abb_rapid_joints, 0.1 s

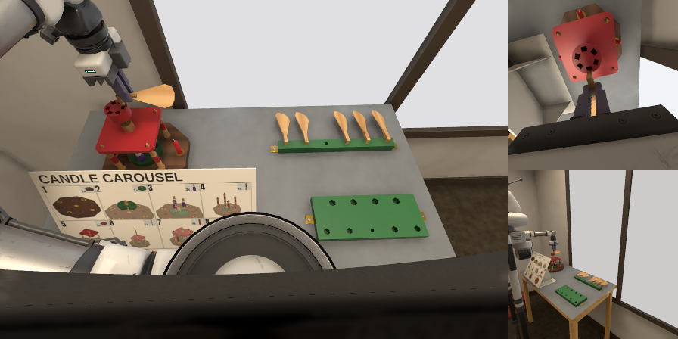R joints -84 107 86 98 71 90 -105, 671 272 264, 1 -4 -100, 100 0 1, 9. Torso joints 663. Base. Head -2 60. Camera 237 -2 658, 50 -2 -87, -3 -100 0
MoveAbsJ [-83.9,106.6,86.2,97.8,71.2,90.2,-104.5], vmax, fine, tool0;
g_MoveTo 8.9;
Set_torso [663.3];
Set_base [0.0,0.0,0.0];
Set_head [-1.9,60.0];

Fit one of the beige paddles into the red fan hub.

MoveAbsJ [-84.0,106.2,86.3,97.4,71.1,90.2,-104.0], vmax, fine, tool0;
g_MoveTo 0.4;
